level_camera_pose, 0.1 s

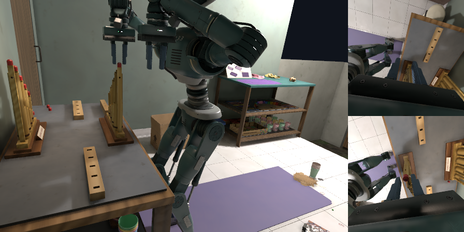R -203 103 881, 0 100 1, -91 0 -41, 27. L -53 91 736, 0 100 1, -91 0 -42, 31. Base. Camera 456, 3 33 94, 100 -8 0
R449526470500600501409500459027 L487523434500600501409500458031 B500500500

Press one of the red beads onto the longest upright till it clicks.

R449527470
